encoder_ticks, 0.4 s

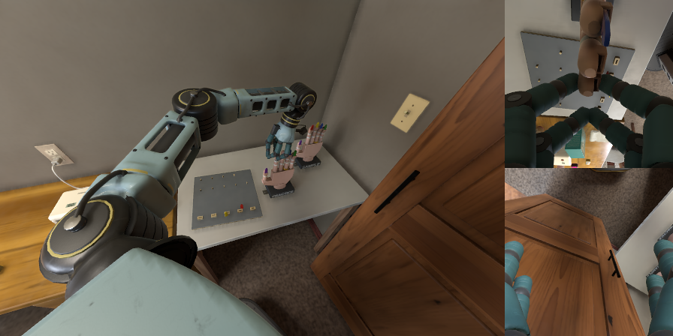R joints 161 25 -126 69 -34 115 126, 396 -190 605, 0 0 -100, 0 100 0, 112, tips 19 -66 131, 19 66 131, -19 66 131, -19 -66 131. L joints 97 35 -102 65 -84 104 -93, 535 292 233, -25 18 -95, -52 -85 -3, 12, tips 18 14 129, 19 -14 130, -19 -4 130, -19 5 130. Torso joints 709. Base. Head 39 46. Camera 115 51 651, 54 44 -71, 63 -78 0
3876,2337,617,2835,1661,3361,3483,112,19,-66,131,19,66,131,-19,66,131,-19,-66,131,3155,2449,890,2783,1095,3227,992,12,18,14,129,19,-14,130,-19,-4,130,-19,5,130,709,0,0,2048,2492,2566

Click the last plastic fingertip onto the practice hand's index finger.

3866,2328,617,2819,1659,3362,3477,112,19,-66,131,19,66,131,-19,66,131,-19,-66,131,3128,2432,883,2744,1086,3204,971,0,18,-7,119,19,19,109,-19,27,106,-19,-26,106,708,0,0,2048,2491,2566
